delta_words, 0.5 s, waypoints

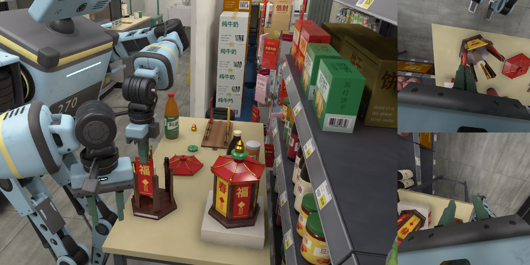R -178 459 534, 0 100 0, -95 0 -31, 39. L -147 493 822, 0 100 0, 24 0 97, 2. Base. Camera 701, 1 44 90, 100 -2 0

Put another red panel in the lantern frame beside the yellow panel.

R right 0 L down 56 cw 1 close 2 B500500500
